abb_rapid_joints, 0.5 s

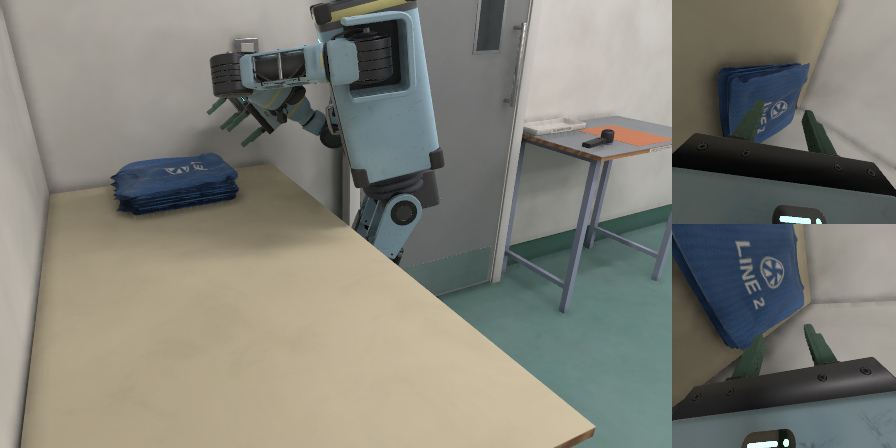R joints 14 19 8 133 -144 80 -99, 457 -274 215, 75 30 -58, 54 22 81, 55. L joints 96 -11 -107 109 40 -114 46, 368 -71 208, 77 18 -61, 57 22 79, 54. Torso joints 494. Base. Camera 184 1405 572, -7 -91 -41, -100 7 0
T_ROB_R: MoveAbsJ [14.5,18.7,8.2,132.7,-144.2,80.3,-99.1], vmax, fine, tool0;
T_ROB_R: g_MoveTo 54.6;
T_ROB_L: MoveAbsJ [96.2,-11.0,-107.4,108.9,40.2,-114.4,46.0], vmax, fine, tool0;
T_ROB_L: g_MoveTo 53.9;
Set_torso [494.3];
Set_base [0.0,0.0,0.0];

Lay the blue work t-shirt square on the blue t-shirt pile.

T_ROB_R: MoveAbsJ [28.2,18.5,2.7,133.0,-146.6,91.3,-91.8], vmax, fine, tool0;
T_ROB_R: g_MoveTo 62.8;
T_ROB_L: MoveAbsJ [113.0,-6.7,-106.2,113.3,57.3,-107.6,48.1], vmax, fine, tool0;
T_ROB_L: g_MoveTo 63.0;
Set_base [-0.1,0.0,0.0];
